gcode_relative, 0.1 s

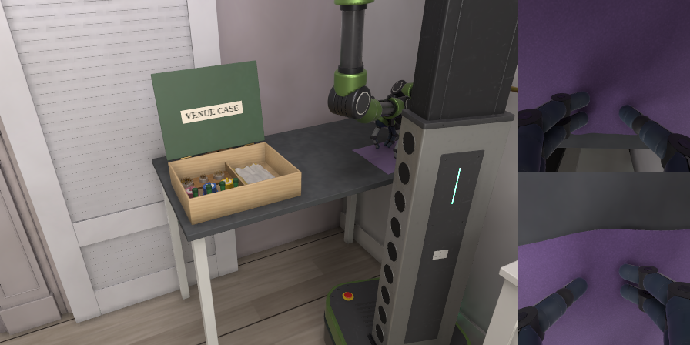R 440 -91 23, 0 0 -100, 19 -98 0, 33, tips 0 -26 146, 12 24 147, -12 24 147. L 282 -119 24, 0 0 -100, 19 -98 0, 30, tips 0 25 146, 12 -23 147, -12 -23 147. Base. Camera -1005 655 715, 88 -12 -46, -16 -99 -4

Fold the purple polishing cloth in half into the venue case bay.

T1 G91 G1 X0.0 Y0.0 Z0.0 A0.0 B0.0 C0.0 S56.2
T2 G91 G1 X0.0 Y0.0 Z0.0 A0.0 B0.0 C0.0 S56.3
